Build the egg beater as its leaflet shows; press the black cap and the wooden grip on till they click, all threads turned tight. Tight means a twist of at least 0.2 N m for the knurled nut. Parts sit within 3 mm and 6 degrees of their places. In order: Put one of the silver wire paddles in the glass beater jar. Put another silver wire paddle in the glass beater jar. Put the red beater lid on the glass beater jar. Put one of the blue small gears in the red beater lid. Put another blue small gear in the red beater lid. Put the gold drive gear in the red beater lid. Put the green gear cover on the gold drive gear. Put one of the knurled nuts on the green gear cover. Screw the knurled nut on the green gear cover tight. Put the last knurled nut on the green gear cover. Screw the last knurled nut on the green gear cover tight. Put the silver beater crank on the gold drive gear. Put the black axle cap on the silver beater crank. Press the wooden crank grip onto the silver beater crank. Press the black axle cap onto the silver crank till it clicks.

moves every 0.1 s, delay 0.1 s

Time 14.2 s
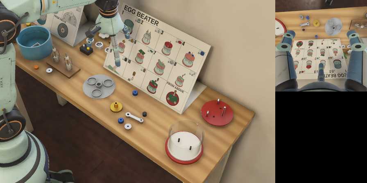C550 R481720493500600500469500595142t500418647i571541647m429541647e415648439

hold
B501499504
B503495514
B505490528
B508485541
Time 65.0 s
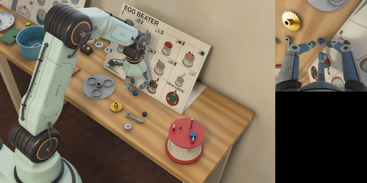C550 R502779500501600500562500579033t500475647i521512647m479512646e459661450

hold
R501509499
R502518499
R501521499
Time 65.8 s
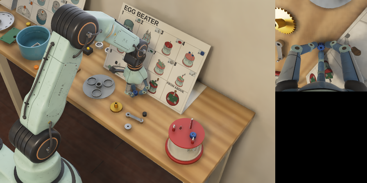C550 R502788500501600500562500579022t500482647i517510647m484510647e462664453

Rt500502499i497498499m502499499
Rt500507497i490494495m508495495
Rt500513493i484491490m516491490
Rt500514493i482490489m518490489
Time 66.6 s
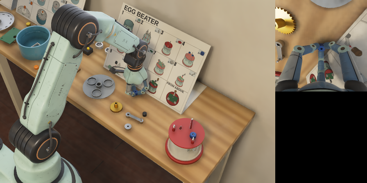C550 R502788500501600500562499579014t500486646i514508646m487507645e462664453

R500492499
R502483497
R507474490500496500500
R512468481500491501500
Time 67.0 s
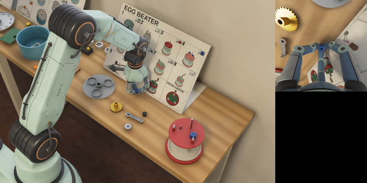C550 R504781498501600500560499580014t500486646i514509646m487507646e460661450

R517466473499488501500
R520468469499487500500t500511495i486491492m515492492
R522470467499487500500t500513493i484490490m517491490
R523472465499488500500t500514493i482488489m518490489
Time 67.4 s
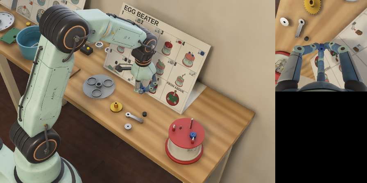C550 R511768487500600500546500589014t500486646i514508646m487507646e457657442

R524474464499488500500i482489489
R524475463499487501500
R525477462499487501500
R525479462499487500500
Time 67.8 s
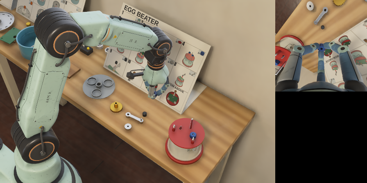C550 R521757471499600500528500596013t500486646i514508646m488507645e455654434

R526481461499487500500
R526483460499487500500
R526487460499487500500
R526491460499488500500
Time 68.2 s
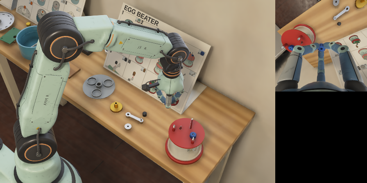C550 R533749454499600500508500600013t500486646i514508646m488507645e457653430

R523499465499490500500
R519507472499493500500
R511513484
R505514493t500512493i485491491m515492491
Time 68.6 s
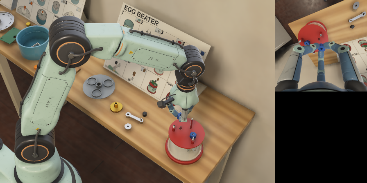C550 R542750439498600499495501600013t500486646i514508646m488507645e464655427

R501509499t500511495i486492493m513493493
Rt500510495i487493493m512494493
hold
hold
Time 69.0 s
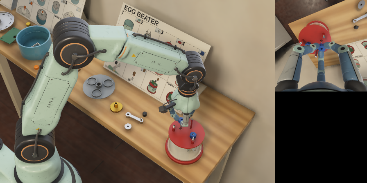C550 R543752439499600499495501600014t500486646i514508646m488507646e465656427

hold
R500508500500499500500
R500515499501498500500
R500517500
R500515500500499500500
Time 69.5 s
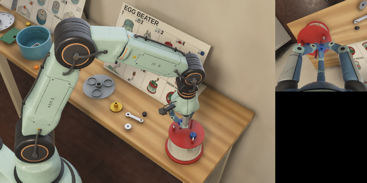C550 R543756439499600499493501600014t500486646i514508646m487507645e466656427

R500513500
R499511500
R500507500
hold
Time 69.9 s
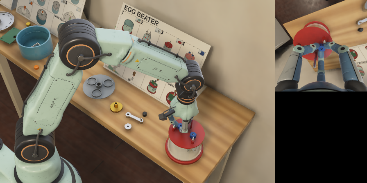C550 R543762439498600499492501600014t500486646i514508646m487507645e469658428

hold
Rt500508496i489493494m510494495
R500499500t500503499i496498499m503498499
Rt500499500i501501500m499501500
Rt500497500i503502500m498502500
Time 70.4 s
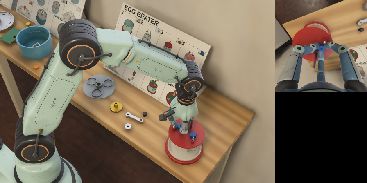C550 R543762439499600499493501600015t500486646i514509647m487508646e469658428

Rt500495500i504502500m496502500
Rt500493500i505503500m494503500
Ri503501500
hold
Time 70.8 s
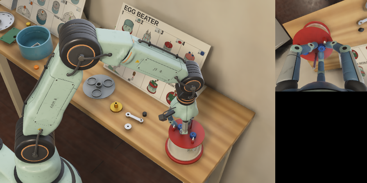C550 R543762439499600499493501600026t500479646i519511646m482510646e469658428

hold
hold
hold
R500491500
R500481500
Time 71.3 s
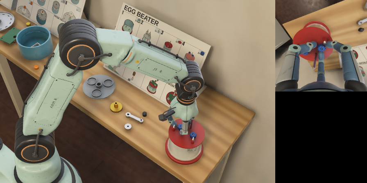C550 R543762439499600499493501600029t500477646i520511646m480511646e469658428

R500473500500500499500t500503499i495497498m504498498
R498467498501500499500t500499500i499500500m499500500
R492465491501500499500t500504499i494497498m505497498
R487469483t500508497i490494495m510494496
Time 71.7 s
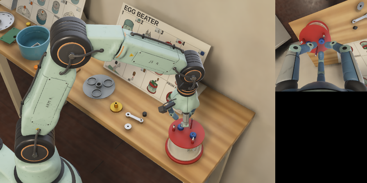C550 R542749438500600500492500600026t500478646i517510646m481511645e464655427

R486482482t500511496i487492493m514492494
R488494486t500497501i505503502m497502502
R493499492
Rt500492504m490506505
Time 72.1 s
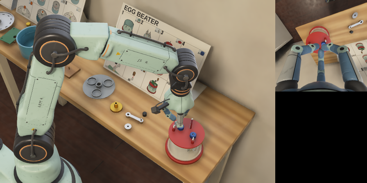C550 R536742431501600501492499600018t500481645i514508644m486508644e455651424

hold
hold
B500502500
B502507500
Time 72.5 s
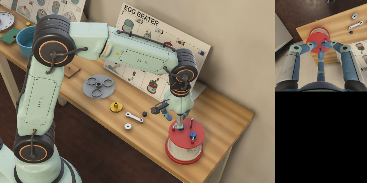C550 R536742431500600500493500600027t500478647i519511646m481511646e455651424

B505514500
B508521501
B510527501
B511531501
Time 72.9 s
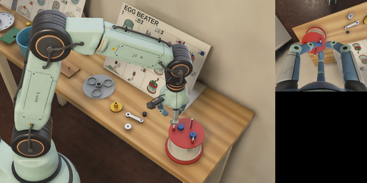C550 R532742439500600500492500600028t500478647i519511646m481511646e450651432

B511532501
B511532502
B510529502
B508524501
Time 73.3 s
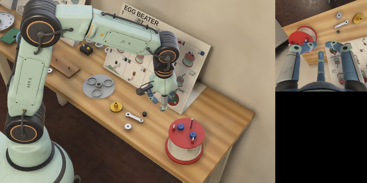C550 R523742453500600500492500600028t500478647i519511646m481511646e442651445

B506519500
B504513500
hold
R501501499
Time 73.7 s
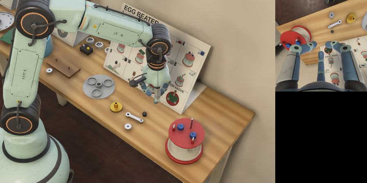C550 R520742458500600500492500600028t500478647i519511646m481511646e439651450

R502501498500500500500
hold
hold
hold
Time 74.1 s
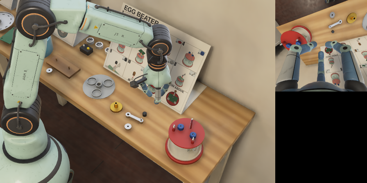C550 R520742457500600500492500600028t500478647i519511646m481511646e439651449

hold
R498494501
R495490504
R486495510500501500500
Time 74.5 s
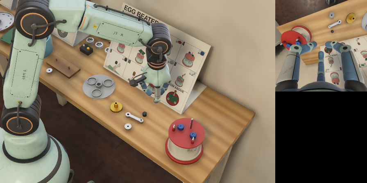C550 R520741458500600500492500600028t500478647i519511646m481511647e438651450

R477505516
R468516521500502500500
R464523524500503500500
R463527524
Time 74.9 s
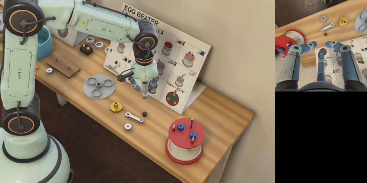C550 R508745465501600500495500600028t500478647i519511646m481511647e431649450

R464531524501502500500
R465533523501503501500
R467534522501503501500
R471535520501503500500
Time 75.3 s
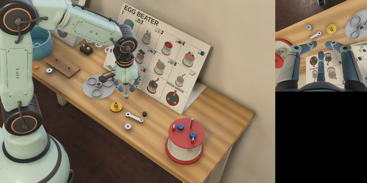C550 R492759475500600500498500600028t500478647i519511646m481511647e425648450

R476534517
R484528511500501501500
R493520504
R498511501501500500500
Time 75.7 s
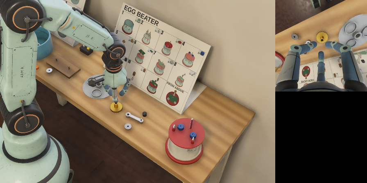C550 R483772481500600499501501600028t500478647i519511646m481511647e428649453

hold
hold
hold
hold
R500505500
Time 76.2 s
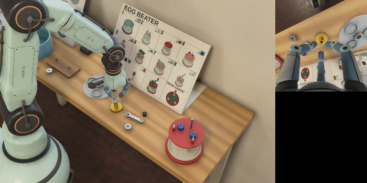C550 R483774482500600500501500600028t500478647i519511646m481511647e429649453

R500512501
R500517501
R500519501
R500516501
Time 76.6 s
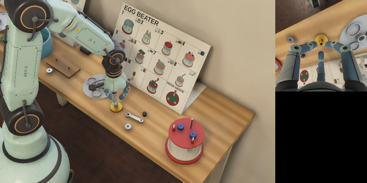C550 R483779482500600500501500600028t500478647i519511646m481511647e433651455

R499512500t500506499i497498500m504498500
R499508500
R500505500t500506500i496498500m504498500
Rt500504500i496498500m504497500
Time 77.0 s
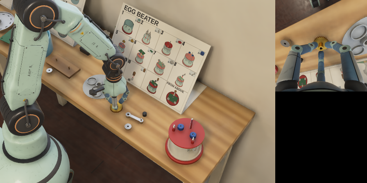C550 R483784482500600500501500600022t500482646i517510646m483510647e437652458

Rt500504500i496498500m504497500
Rt500501500i496498500m504497500
Rt500499500i496497500m505498500
Rt500501499i499499499m502499499
